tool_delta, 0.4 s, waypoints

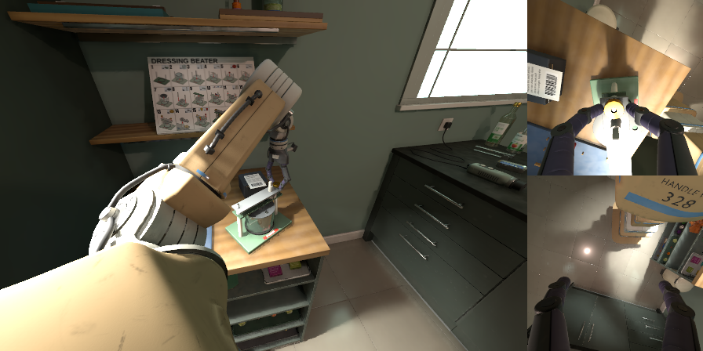R 307 142 -152, 0 100 0, -49 0 87, 126, tips 0 -74 146, 0 74 147. L 49 398 600, 0 100 0, 63 0 -77, 31, tips 0 24 145, 0 -24 146. Base. Head 61 31. Camera 567, 0 52 86, 100 0 0

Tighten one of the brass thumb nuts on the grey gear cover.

R500500500i500500500 L499500500501500409497t500497501i500500500 B500500500 E500499
